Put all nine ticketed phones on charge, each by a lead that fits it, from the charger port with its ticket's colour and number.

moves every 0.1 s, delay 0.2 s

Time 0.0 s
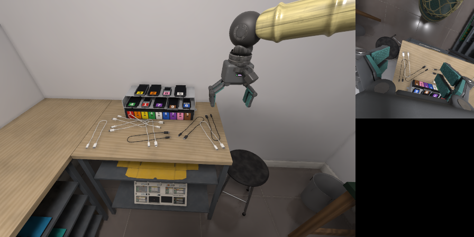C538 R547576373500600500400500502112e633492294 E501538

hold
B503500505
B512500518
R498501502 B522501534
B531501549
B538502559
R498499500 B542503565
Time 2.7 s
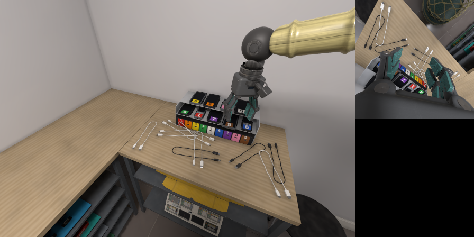C538 R560588365500600499401500487060e646501288 E501538

R533526485499456498500e534541487
R531525488499454498500e529538487
R530523490499454498500e526536487
R528522490499455498500e523534486
R527523491499455498500e521534485
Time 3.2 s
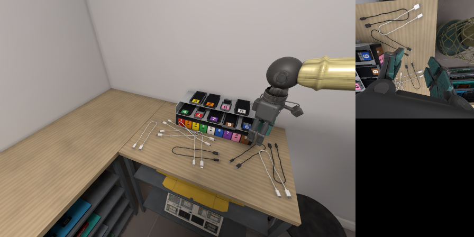C538 R577602358502600499436500424060e662520281 E501538

R525524491499454498500e520534484
R524523491500454498500
R524523491500455498500
R523523490500455498500
R521523490501455498500
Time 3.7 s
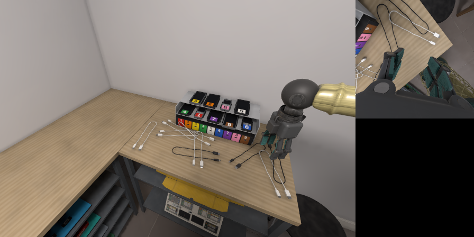C538 R592615353505600501516500401060e674539272 E501538

R520523490501454499500e515542474
R520523489501455499500
R523526486501456499500
R524528483501458499500
R525531482501467499500
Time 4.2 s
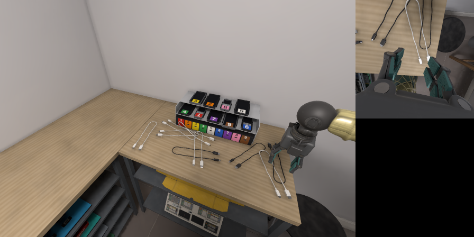C538 R605629346503600507589501454060e684566253 E501538

R525533483501478499500
R519530487500488499500
R511524492
R505514497
R501505499500500499500
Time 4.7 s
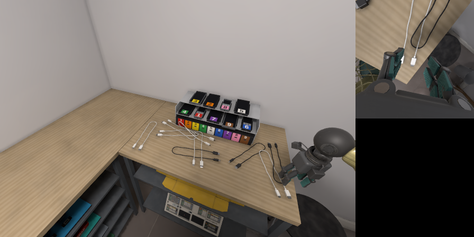C538 R616645339500600509600501490060e684594236 E501538

hold
hold
R499499500
hold
hold
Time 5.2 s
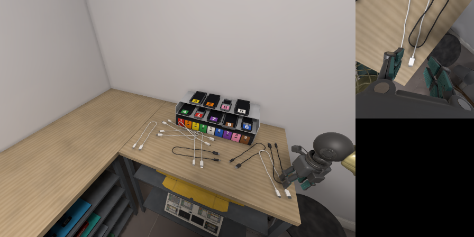C538 R616647339501600509600500490060e685594235 E501538

R498498500
hold
hold
hold
R499507501500499500469
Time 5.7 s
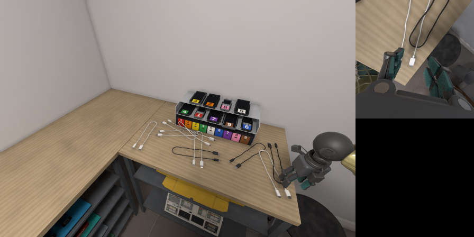C538 R616646339501600509600500490060e685594236 E501538

R498515501
R498519501500499500500
R498518501500499500500
R498514501
R499511500
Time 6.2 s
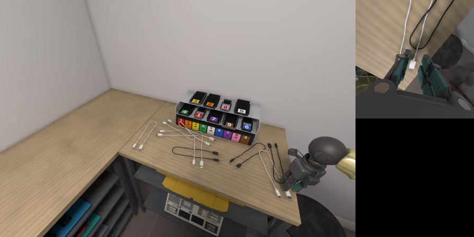C538 R615653339501600508600500492030e685592236 E501538

R500509500
R500507499
R499506500
R499504500
R499502500
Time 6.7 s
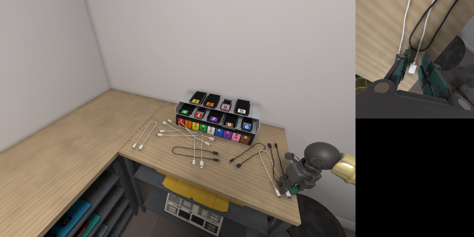C538 R615659339501600509600500492030e685591237 E501538

hold
hold
R499501499500500500490
R499501499500500500490
R499501499500500500490
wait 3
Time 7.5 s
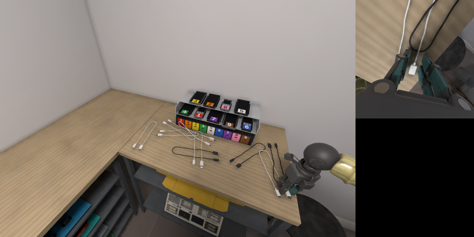C538 R615659339500600509600500492029e685591237 E501538

R500501500500500500479
hold
hold
hold
R499492501
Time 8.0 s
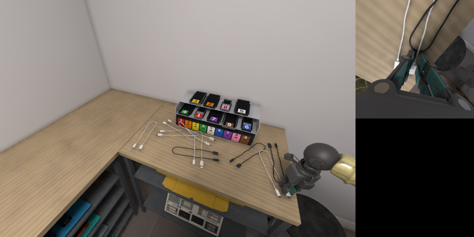C538 R615659339500600508600500492015e685591237 E501538

R499477502
R496471508500505500500
R492478518500515500500
R489486527500523499500e498439543
R489491527500530500500e494436544
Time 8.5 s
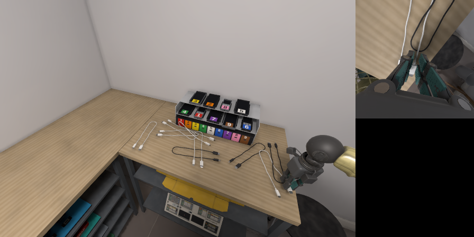C538 R614650342501600509599501486015e685589239 E501538

R492494523500537501500e491447538
R493497519500542501500e489459535
R493498518500545500500e488466534
R492498516500544500500e488474531
R492498515501544501500
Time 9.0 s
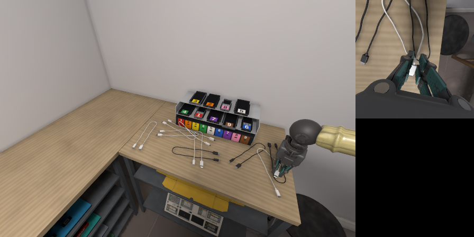C538 R609647355506600504562499422015e680555265 E501538

R491498515501544501500
R490499514500544500500
R489499514500544500500e487483525
R488498514500545501500e488489523
R487498515501545501500e488489522
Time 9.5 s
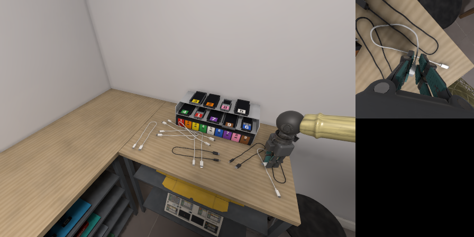C538 R605647363508600499485500401015e673544280 E501538

R486499515501544501500e487488522
R485499516501544500500e486488522
R484498516500544500500e485488522
R484498517500544501500e485489521
R483499518501544501500e485489520
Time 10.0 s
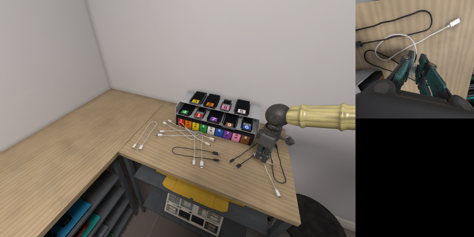C538 R597646372504600494416500446015e665537293 E501538

R482500521501544500500e483489523
R480500524501544500500e480489525
R482507527501539500500e479492527
R486517528501532500500e479499529
R493518527501521501500
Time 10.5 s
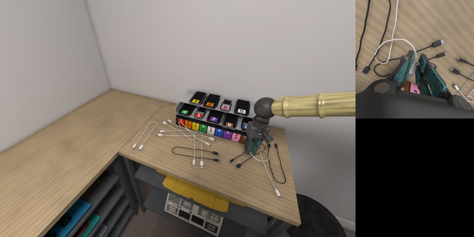C538 R588647384499600494403501523015e655532307 E501538

R502511524
R506503516501502500500
hold
hold
hold
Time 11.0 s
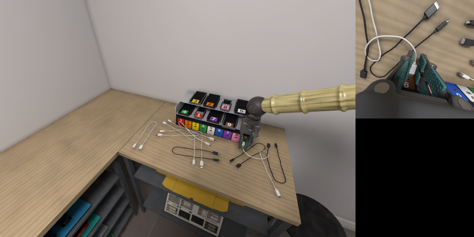C538 R588652395498600495409500542015e649533314 E501538

R500500500
hold
R501501500
hold
hold
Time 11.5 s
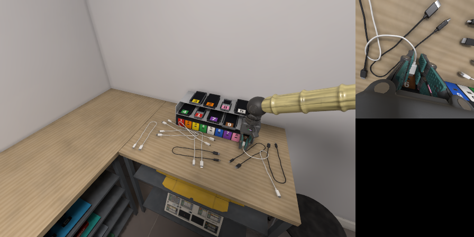C538 R588652395498600495409500541015e649533314 E501538

hold
R502499502
R505499503
R504500502
R501500501
R500499503
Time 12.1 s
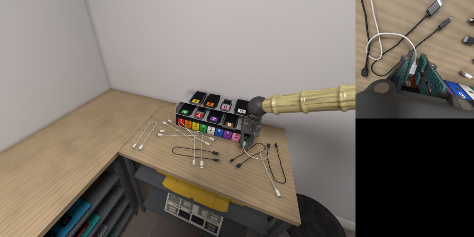C538 R590653395498600495409500541015e650533314 E501538

R501499505
R502499505
R502500504e502505501
R501500503e502505501
R501501503e500502501
